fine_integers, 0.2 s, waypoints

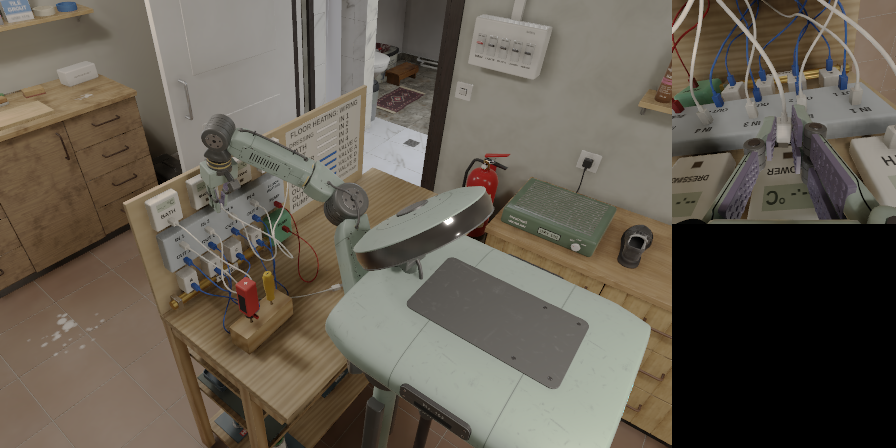R 789 -41 1153, 25 -4 -97, 16 99 0, 15. Base. Camera -141 588 1919, 50 -61 -62, -77 -63 1
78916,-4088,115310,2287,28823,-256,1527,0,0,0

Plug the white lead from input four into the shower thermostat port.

79324,-4270,115110,2280,28743,-233,41,12,48,1
